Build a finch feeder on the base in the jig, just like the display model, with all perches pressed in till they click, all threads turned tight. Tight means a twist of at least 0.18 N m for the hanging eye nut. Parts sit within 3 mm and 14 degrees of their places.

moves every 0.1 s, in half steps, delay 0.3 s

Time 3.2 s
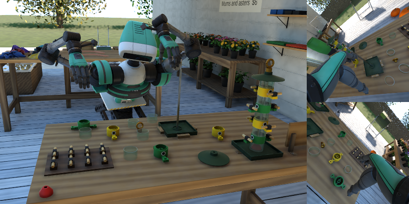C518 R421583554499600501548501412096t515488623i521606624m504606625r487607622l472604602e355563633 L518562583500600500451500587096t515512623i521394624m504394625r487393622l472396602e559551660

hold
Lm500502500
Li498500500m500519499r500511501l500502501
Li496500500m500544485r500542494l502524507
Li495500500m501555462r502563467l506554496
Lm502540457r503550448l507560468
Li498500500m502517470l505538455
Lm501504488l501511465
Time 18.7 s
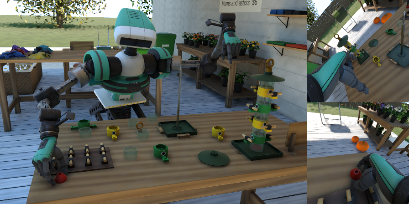C518 R424638448541590487469500405032t515514624i515579625m506544574r490540566l479539560e377603556 L592556585500600500492500600072t515512623i515394624m506457574r490460566l479461560e586574659

Rt500504500i500497500
Rt500505500i500495500
Rt500505500i500495500
Rt500504500i500495500
Rt500504500i500495500
Rt500504500i500495500
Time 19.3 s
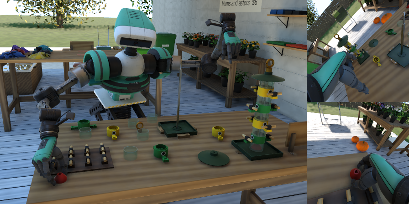C518 R424638448541590487469500405026t515518624i515575625m506544574r490540566l479539560e377603556 L592556585500600500492500600072t515512623i515394624m506457574r490460566l479461560e586573659

Rt500501500i500499500
Rt500505499i500495499m500500499r500500499l500500499
Rt500509498i501490498m500500497r500500497l500500497
Rt501511498i502489498l501500497
R500494500t501512498i502488498m500500497r500500497
R505474498m500500497r500500497l501501497
R516448497500496500500m500500497
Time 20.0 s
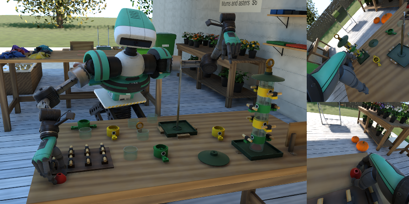C518 R424638448541590487469500405022t515521624i515572625m506544572r490540564l479539558e377603556 L592556585500600500493500600072t515512623i515394624m506457574r490460566l479461560e586573659

R545426498500492500500m500500497r500500497l500500498
R575414502500490500500m500500497r500500497l500500498
R595414517500488500500
R602418533500486500500m500500497r499501498l500501498
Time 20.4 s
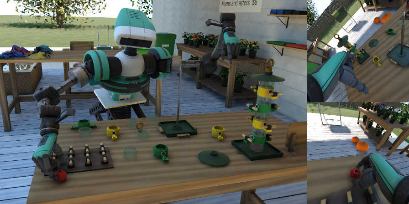C518 R426631448542590487471500404021t515521624i516571625m506544569r491540561l479540555e380602554 L592556585500600500492500600072t515512623i515394624m506457574r490460566l479461560e586573659

R602424549500484500500
R602428558500482500500
R599432566500480500500m500501498r500501499l500501499
R597434571500476500500e531490482
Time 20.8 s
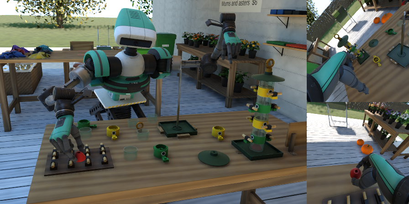C518 R446614452542590491479500402021t515521624i516571625m506544565r490540558l479540552e388601548 L592556585500600500492500600072t515512623i515394624m506457574r490460566l479461560e586573659

R597436575499474498500e534488483
R593436577499472498500t502512498r500501499e540488482
R592438580500472500500e547488482
R591442582500470500500e552486479
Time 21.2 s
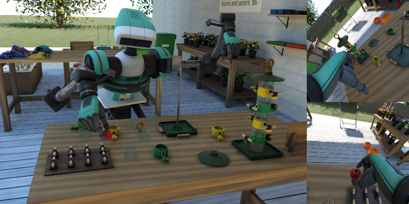C518 R466600466543590497494500400022t515521624i516571625m506545563r490541557l478541551e395599544 L592556585500600500492500600072t515512623i515394624m506457574r490460566l479461560e586574659

R592442584502466499500e555484480
R588440586502464499500
R586440586500462500500
R587442588500460500500
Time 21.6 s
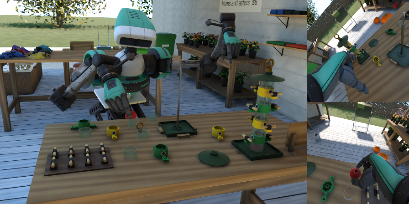C518 R486588483543590505514499401022t516521624i516571625m506545563r490542556l478542551e406596540 L592556585500600500492500600072t515512623i515394624m506457574r490460566l479461560e586574659

R587442588500458500500
R585442589500456500500
R585442589500456500500
R584442592502454499500
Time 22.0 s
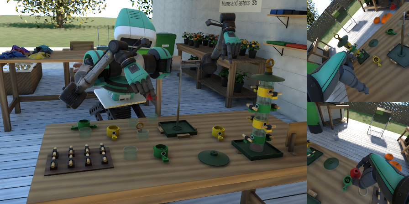C518 R504575501540590517541500409022t516521624i516571625m506545563r490542556l478542551e420591537 L592556585500600500492500600072t515512623i515394624m506457574r490460566l479461560e586573659

R585444594501454497500
R583444594499454498500
R580442596500454500500
R576442598500454500500e568434525
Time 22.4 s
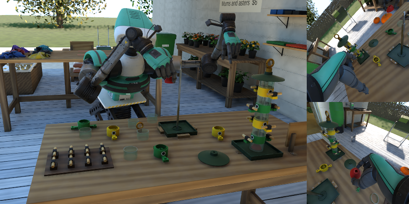C518 R521564520532590529568500427022t516521624i516571625m506545563r490542556l478542551e437583538 L592556585500600500492500600072t515512623i515394624m506457574r490460566l479461560e586573659

R569448596499456498500e545426524
R554454588499462498500e527428521
R527466571501472497500e510450513
R504482549502482499500e493474503
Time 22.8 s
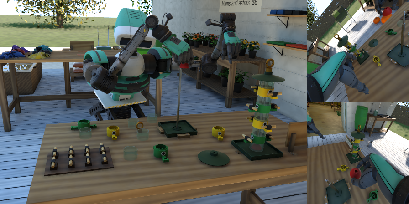C518 R538552540520590538588500453022t516521624i516571625m506545563r490542556l478542551e451569543 L592556585500600500492500600072t515512623i515394624m506457574r490460566l479461560e586574659

R494492522
hold
hold
hold
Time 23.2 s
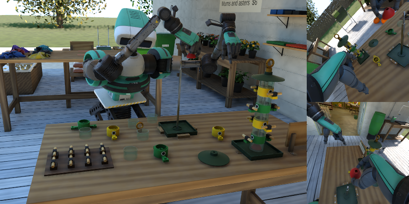C518 R542546554513590541595500470022t516521624i516571625m506545563r490542556l478542551e452562545 L592556585499600500492500600072t515512623i515394624m506457574r490460566l479461560e586573659

hold
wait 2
R474500511
R452504521500498500500
R449508523
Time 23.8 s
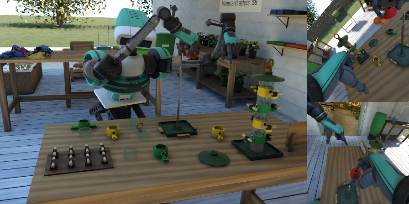C518 R542546554513590541595500470022t516521624i516571625m506545563r490542556l478542551e452562544 L592556585500600500492500600072t515512623i515394624m506457574r490460566l479461560e586573659

R463512516
R482510508
hold
hold
